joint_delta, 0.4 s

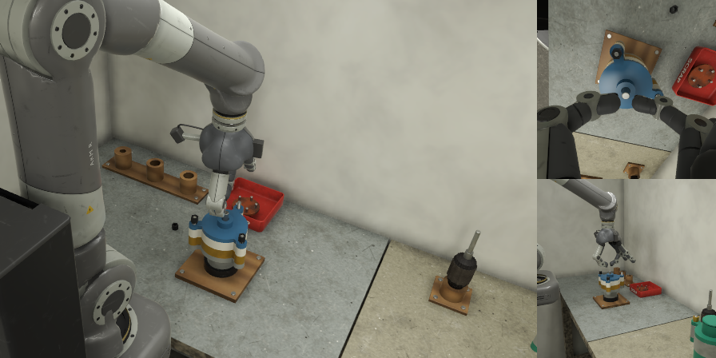R joints 12 -8 3 130 -18 68 -42, 398 -49 177, 0 0 -100, 97 25 0, 13, tips 0 -20 158, 30 124 157, 0 17 160, -30 123 158. Torso joints 654. Camera -376 -415 853, 77 28 -58, 41 -90 11

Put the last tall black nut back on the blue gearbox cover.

R400591566458512441213501t500500500i500500500m500500500r500502498
